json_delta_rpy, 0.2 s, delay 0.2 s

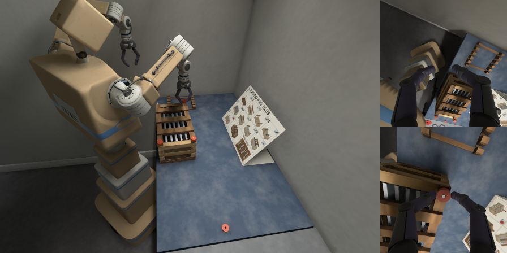R 468 -154 174, 0 0 -100, 86 -51 0, 28, tips 0 -23 146, 0 22 147. L 380 209 350, 0 0 -100, 94 -34 0, 34, tips 0 26 146, 0 -25 146. Base. Camera -279 -758 821, 59 44 -68, 61 -79 2

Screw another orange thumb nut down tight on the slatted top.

{"right": {"position": {"x": -0.4, "y": -0.2, "z": -0.4}, "rotation": {"roll": 0.2, "pitch": 0.0, "yaw": -11.5}, "grip": 0.06, "thumb": {"thumb_x": 0.0, "thumb_y": 5.5, "thumb_z": -2.1}, "index": {"index_x": 0.0, "index_y": -6.3, "index_z": -3.2}}}
